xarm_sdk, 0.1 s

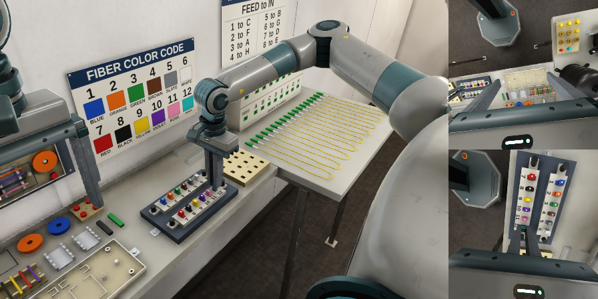R 555 -170 61, 0 0 -100, 100 3 0, 12. L 453 260 316, 0 0 -100, 0 100 0, 128. Base. Camera 98 319 627, 54 -63 -56, -76 -65 0
right.set_servo_cartesian([555.1, -170.2, 61.1, -179.7, 0.1, 91.5])
right.set_gripper_position(76)
left.set_servo_cartesian([453.3, 259.9, 316.5, -179.9, -0.1, -179.9])
left.set_gripper_position(850)
base.move(0.0, 0.0, 0.0)

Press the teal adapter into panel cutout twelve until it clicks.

right.set_servo_cartesian([554.7, -169.7, 48.3, -179.9, 0.1, 91.5])
right.set_gripper_position(3)
left.set_servo_cartesian([453.5, 260.0, 316.3, -179.9, 0.0, -179.9])
base.move(0.0, -0.1, 0.0)
